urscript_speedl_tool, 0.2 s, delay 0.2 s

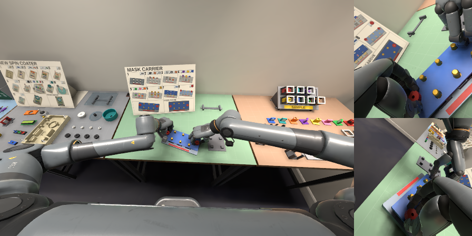R 111 576 291, -2 100 0, -99 -2 11, 16, tips 16 32 122, 25 65 124, 6 64 123, -13 42 57. L -55 577 354, 0 100 1, -53 1 -85, 16, tips 17 -31 123, 25 -64 125, 6 -63 124, -13 -42 57. Base. Camera 619, 0 78 62, 100 0 0

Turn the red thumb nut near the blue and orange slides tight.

speedl(in_tool([0.004, 0.005, 0.000, 0.00, -0.03, 0.68]), a=5) # right
rq_move(251) # right
set_thumb([0.000, 0.000, 0.000]) # right
set_index([0.000, 0.000, 0.000]) # right
set_middle([0.000, 0.000, 0.000]) # right
set_ring([0.000, 0.000, 0.000]) # right
speedl(in_tool([-0.001, 0.001, 0.000, -0.02, 0.03, 0.70]), a=5) # left
rq_move(252) # left
set_thumb([0.000, 0.000, 0.000]) # left
set_index([0.000, 0.000, 0.000]) # left
set_middle([0.000, 0.000, 0.000]) # left
set_ring([0.000, 0.000, 0.000]) # left
set_base([0.000, 0.000, 0.00])
